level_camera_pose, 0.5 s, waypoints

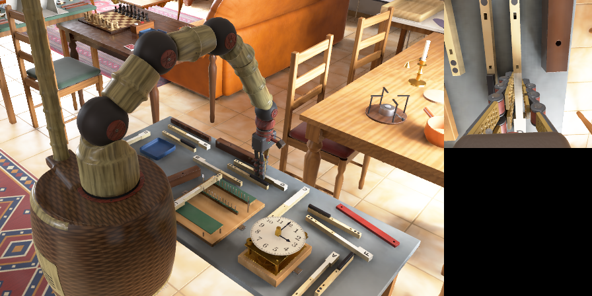R 178 1066 1477, 1 100 0, 67 -1 74, 12. Base. Camera 1095, 1 54 84, 100 -2 0
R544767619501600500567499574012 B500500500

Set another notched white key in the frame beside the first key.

R543758618501600500567499574000
